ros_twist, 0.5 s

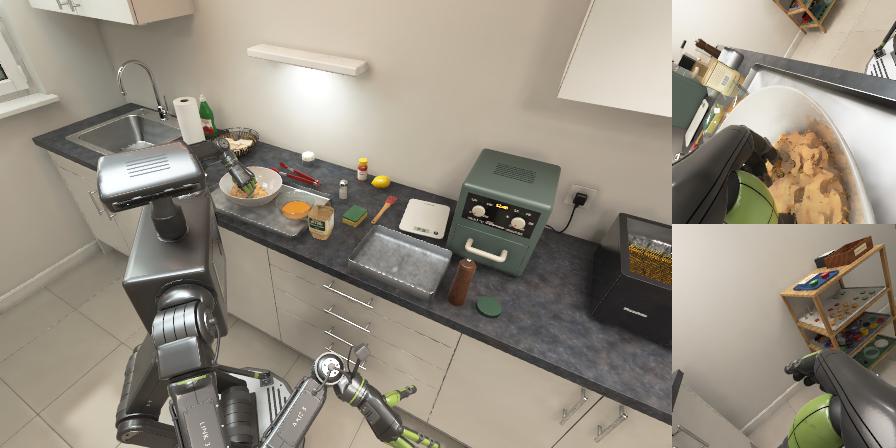R 486 -419 111, 90 -4 -43, -4 -100 0, 96, tips 15 -12 123, 21 106 124, 4 106 126, -13 107 121, -27 101 104. L 174 624 31, 20 10 -97, -49 87 -1, 29, tips 15 -16 124, 15 -77 126, 6 -44 74, -10 -40 65, -22 -40 59. Base. Camera 223 -700 911, 19 75 -63, 97 -24 1

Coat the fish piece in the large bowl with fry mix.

right_twist: {linear: {x: 0.000, y: 0.000, z: 0.000}, angular: {x: 0.00, y: 0.00, z: 0.00}}
right_gripper: {position: 0.096}
right_thumb: {thumb_x: 0.000, thumb_y: 0.000, thumb_z: 0.000}
right_index: {index_x: 0.000, index_y: 0.000, index_z: 0.000}
right_middle: {middle_x: 0.000, middle_y: 0.000, middle_z: 0.000}
right_ring: {ring_x: 0.000, ring_y: 0.000, ring_z: 0.000}
right_little: {little_x: 0.000, little_y: 0.000, little_z: 0.000}
left_twist: {linear: {x: -0.020, y: -0.011, z: -0.001}, angular: {x: 0.00, y: 0.00, z: 0.00}}
left_gripper: {position: 0.029}
left_thumb: {thumb_x: 0.000, thumb_y: -0.002, thumb_z: 0.001}
left_index: {index_x: 0.000, index_y: 0.000, index_z: 0.000}
left_middle: {middle_x: 0.000, middle_y: 0.000, middle_z: 0.000}
left_ring: {ring_x: 0.000, ring_y: 0.000, ring_z: 0.000}
left_little: {little_x: -0.001, little_y: 0.002, little_z: 0.003}
cmd_vel: {linear: {x: 0.000, y: 0.000}, angular: {z: 0.000}}
